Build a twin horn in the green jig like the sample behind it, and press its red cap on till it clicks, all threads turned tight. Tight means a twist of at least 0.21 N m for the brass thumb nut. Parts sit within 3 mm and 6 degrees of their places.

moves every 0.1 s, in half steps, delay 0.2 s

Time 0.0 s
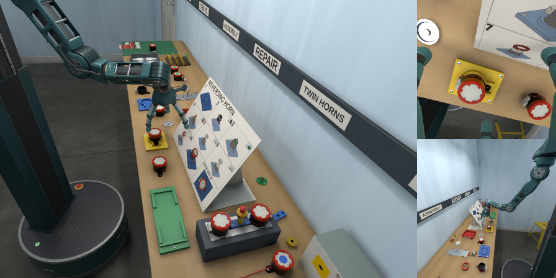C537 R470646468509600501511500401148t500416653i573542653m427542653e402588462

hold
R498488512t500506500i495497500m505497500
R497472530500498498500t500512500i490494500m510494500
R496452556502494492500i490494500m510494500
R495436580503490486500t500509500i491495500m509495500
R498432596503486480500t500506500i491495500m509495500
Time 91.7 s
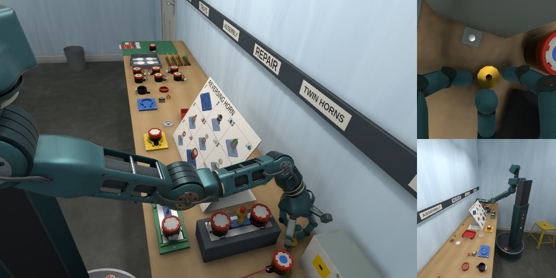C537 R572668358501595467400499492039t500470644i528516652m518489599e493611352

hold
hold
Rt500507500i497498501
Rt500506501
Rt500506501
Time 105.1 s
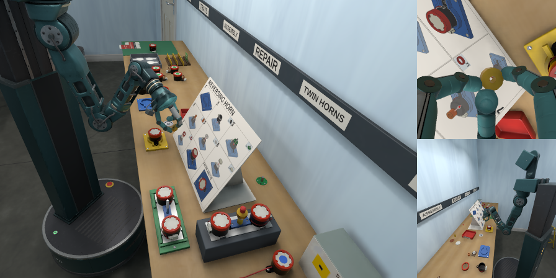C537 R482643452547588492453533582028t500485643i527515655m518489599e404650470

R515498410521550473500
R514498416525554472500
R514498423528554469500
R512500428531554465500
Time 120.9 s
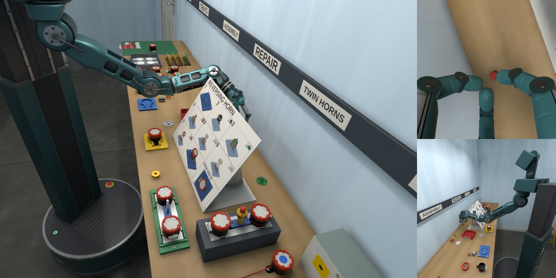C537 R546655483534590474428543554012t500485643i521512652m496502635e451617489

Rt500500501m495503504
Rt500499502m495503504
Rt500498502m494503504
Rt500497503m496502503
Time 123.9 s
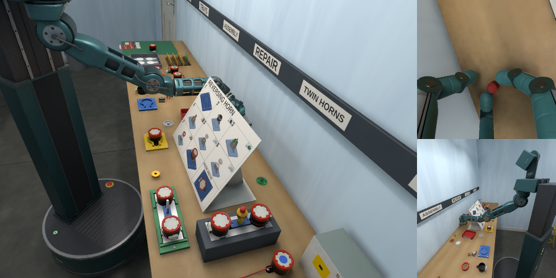C537 R549666482536589472429546554030t500476653i520511652m481511652e453613489

hold
Ri497498501m503498501
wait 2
Ri500500501m500500501
Ri503501501m498501501
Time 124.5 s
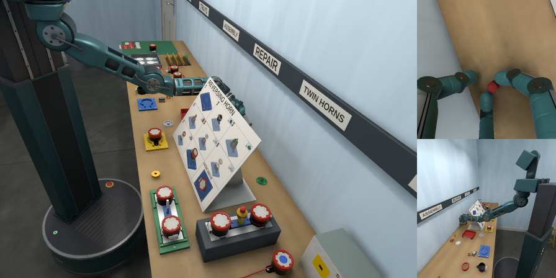C537 R549666482537589473429546554026t500476653i517510653m482510652e453612489

Ri505502502m497501502
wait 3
R494492500
R490476501
R490462503501500502500
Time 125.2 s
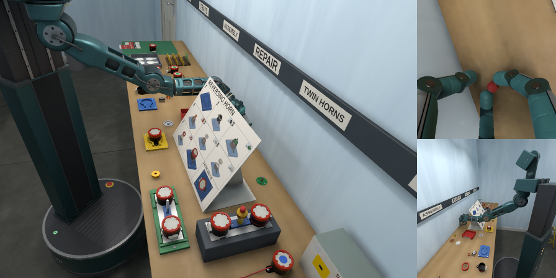C537 R549666482536589473429546554026t500476653i517510653m483510653e453614489

R489458503
R490466503501500502500
hold
hold
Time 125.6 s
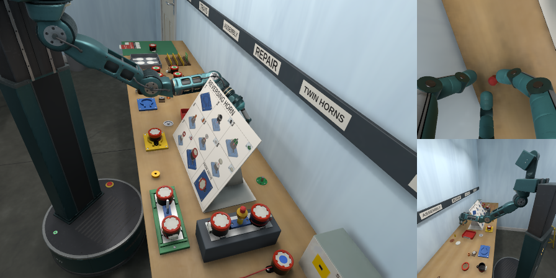C537 R547658483535590473428545554030t500476653i521512654m481511654e451617489

Ri501501499m497502500
hold
Rm498501499
Ri499500499
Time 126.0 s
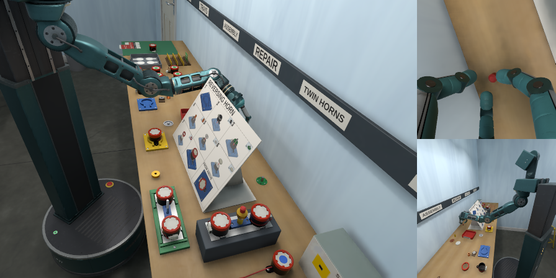C537 R547658483535590473428544554030t500476653i521512654m481511654e451616489

hold
R500500500m501500499
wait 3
R502510499
R506522498499500498500
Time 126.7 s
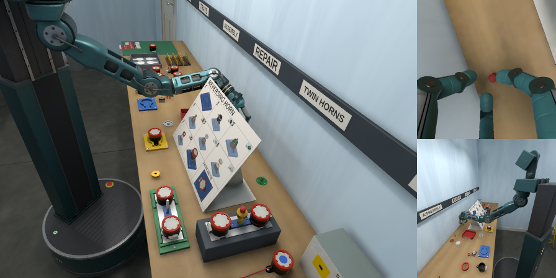C537 R547658483535590473428544554031t500476653i521512653m480512653e451616489

R510526497
R510524497499500498500
R510522497
R506522498499500498500
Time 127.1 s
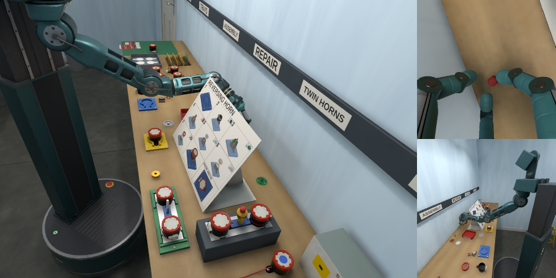C537 R548663482536589473429545554031t500476653i521512653m480512653e452615489

R504514499
hold
hold
hold
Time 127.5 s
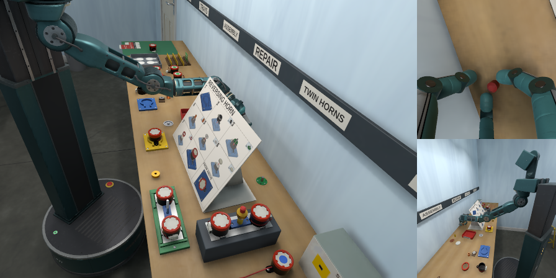C537 R549666482537589472429546554031t500476653i521512653m480512653e453613489

Ri497498501m503498501
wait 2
Ri497498501m503498501
Ri497498500m503498500
Ri497498500m503498500
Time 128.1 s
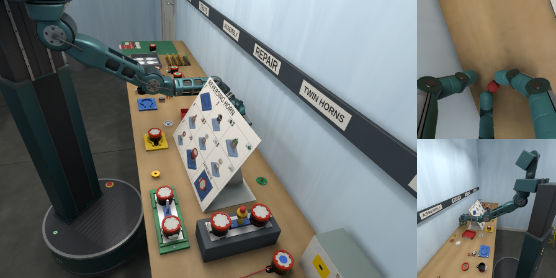C537 R549666482537589472429546554027t500476653i518511654m482510654e453613489

Ri496498499m504498499
Ri496498499m504498499
Ri496498499m504498499
hold
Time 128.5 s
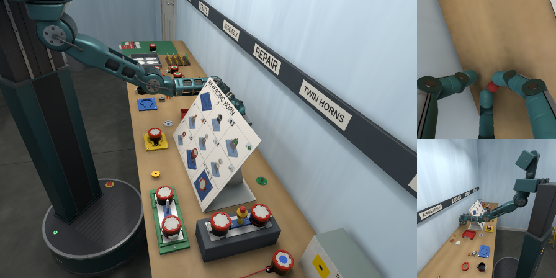C537 R549666482537589472429546554022t500476653i515509654m485508654e453613489

hold
R494484502
R489466503501498502500
R486462502
R488466502501500502500
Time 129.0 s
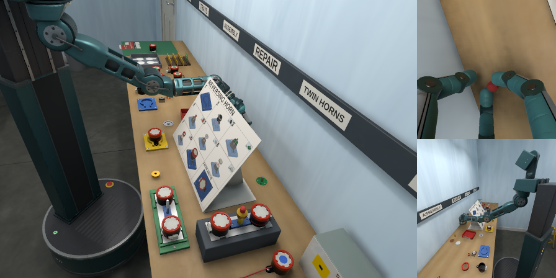C537 R549663482537589473429546553021t500476653i514508654m486508654e452614489

R492480502
hold
R500500500501500502500
hold
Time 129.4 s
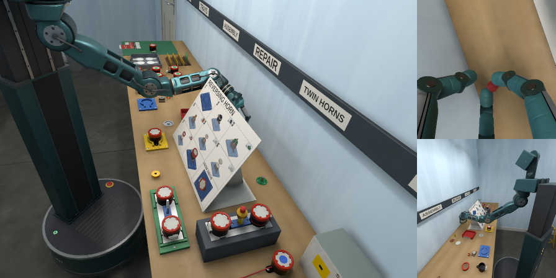C537 R546658483536589473428545553021t500476653i514508654m486508654e450617489

hold
R487490519495502504500
R472478540488500508500
R455466558483500513500
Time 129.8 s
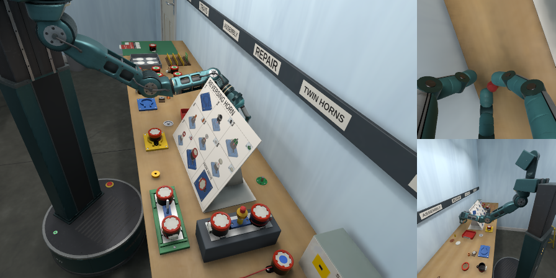C537 R546657483534590473428544553021t500476653i514508654m486508654e450617489

R441462566480502517500
R435458570479502515500
R432462564483502513500
R429466557486502510500
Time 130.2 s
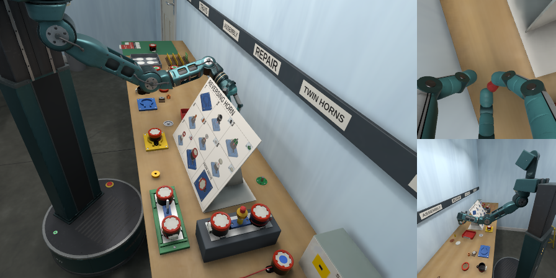C537 R533649498525588459423543547021t500476653i514508654m486508654e447615500

R425468550487502506500
R415470544489504503500
R404474541492506500500
R389478533496508493500
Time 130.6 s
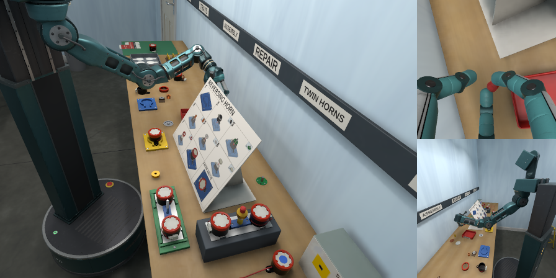C537 R519642508520585452422544544021t500476653i514508654m486508654e442617507

R380480524500508487500
R376486510507508481500
R379492499510508478500
R391498491510508478500
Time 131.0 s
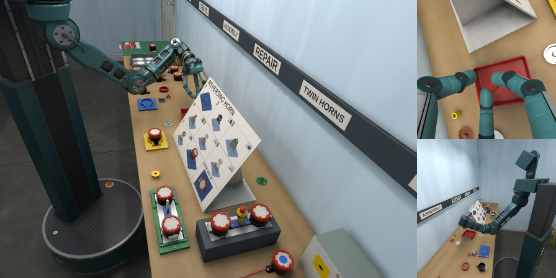C537 R495637514524583450428550548021t500476653i514508654m486508654e428627511

R409500483509508481500
R435502463509508487500
R459506441508510493500
R480508420508512498500
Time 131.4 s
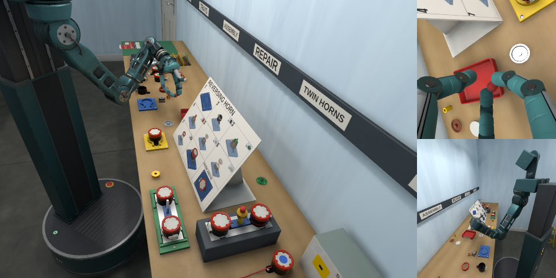C537 R473637512535582455439556555021t500476653i514508654m486508654e412638506

R491508407508514500500
R495508399509514502500
R496510397507516502500
R495512395507516502500
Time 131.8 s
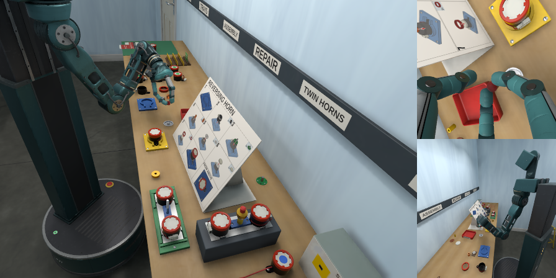C537 R468638494533585458445553564021t500476653i514508654m486508654e408644496

R496514389507518504500
R496520382507520504500
R497526380506520505500
R498536382504522505500
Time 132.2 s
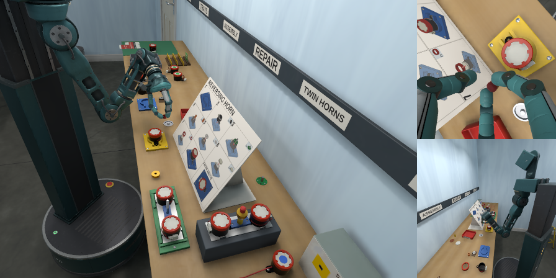C537 R467641470525588460453547574021t500476653i514508654m486508654e407647485

R499544387503524503500
R500556402501524504500
R501562420497524503500
R503554449495518504500
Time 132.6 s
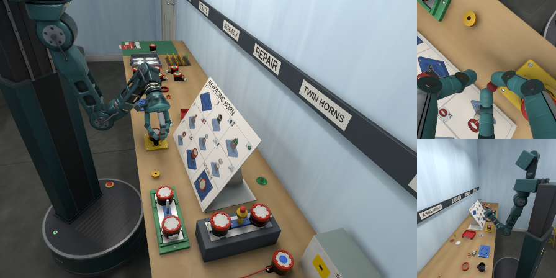C537 R466652443514591460466542584021t500476653i514508654m486508654e403650472

R505542474496512501500
R502522491
R499508498498502501500
R500500500498500501500
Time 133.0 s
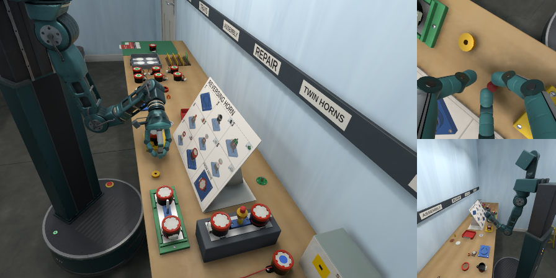C537 R466660435508590457474544586021t500476653i514508654m486508654e401650471

hold
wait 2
R500502500
R500506500
R500510500
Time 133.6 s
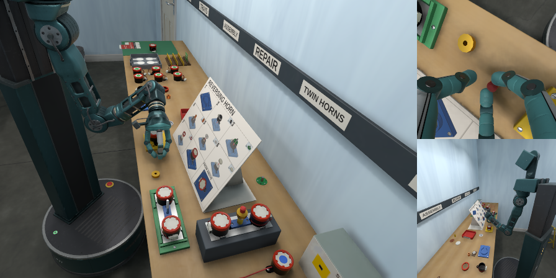C537 R466661435508590456474544586021t500476653i514508654m486508654e401650471

R500510500
R500510500
R500512500
R500512500
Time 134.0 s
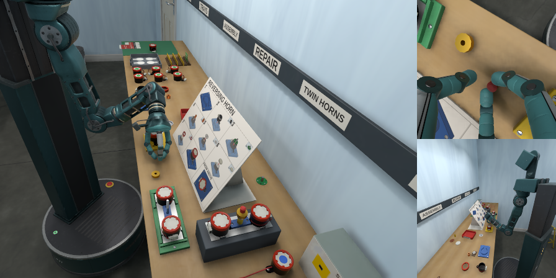C537 R466663435508590456474544586021t500476653i514508654m486508654e400651471

R500512500
R500510500
R500508500
hold
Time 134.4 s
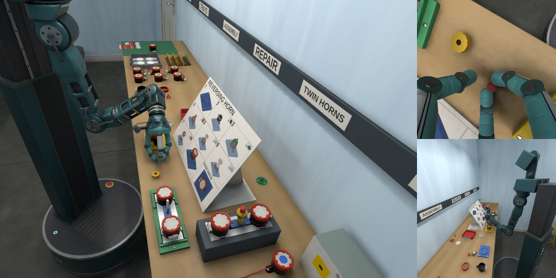C537 R466666435508590456474544586021t500476653i514508654m486508654e398651470

R500502500
hold
R500502500
hold
Ri503502500m497502500
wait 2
Ri503502500m497502500
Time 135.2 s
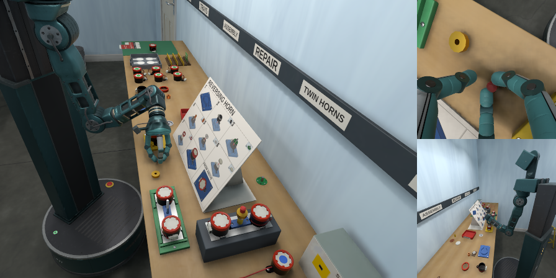C537 R466666435508590456474544586022t500476653i515509654m486508654e398651470

Ri503502500
Ri504502500m497502500
Ri505503501m496502501
Ri506503502m495503502
Rm493504502
Ri504502502
hold
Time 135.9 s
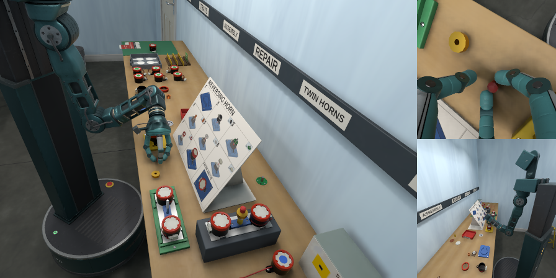C537 R466666435508589456474544586027t500476653i519511654m483510653e398651470

hold
R500486500
R500470500
R502464499i499499499m501500500
R500470500i500500499m501499499
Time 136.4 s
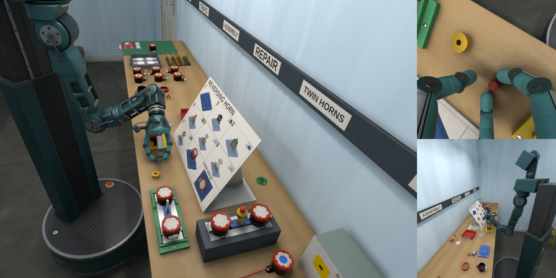C537 R466663435508590456474544586034t500476653i522513655m478513654e399651471

R500482500i501501499m500500499
hold
Ri501500499m499500499
hold
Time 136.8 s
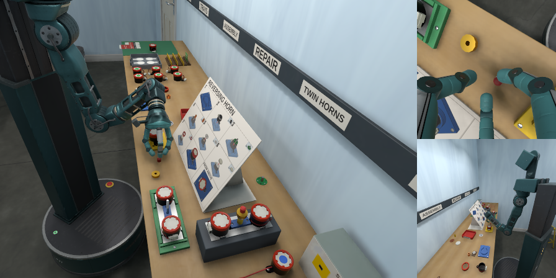C537 R466659435508590456474544586034t500476653i523513654m478513653e402650471

R499484502501498498500i499500499
R498464507503496497500
R492450523505494494500i500500499
R487444541506492492500
R486452544504494493500
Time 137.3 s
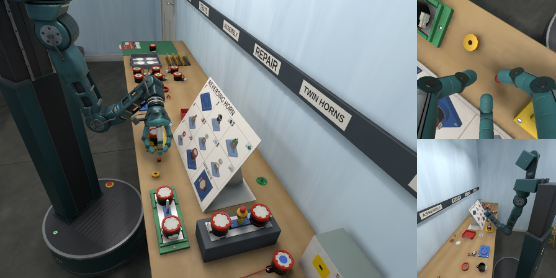C537 R466653436511590458473543586033t500476653i522513653m478513653e404650471

R490468536503496495500
R494484521
hold
hold
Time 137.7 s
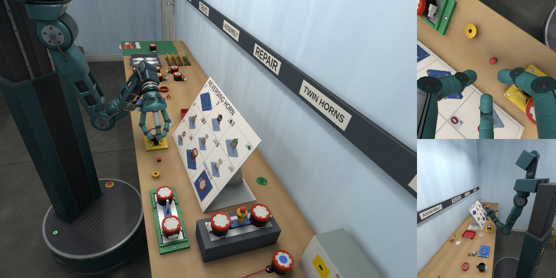C537 R464645445517590461471543586033t500476653i522513652m478513653e406649474

hold
Rt500495501i504502501m496502501
Rt500479505i518510505m482510505
Rt500457504i536521504m464521504
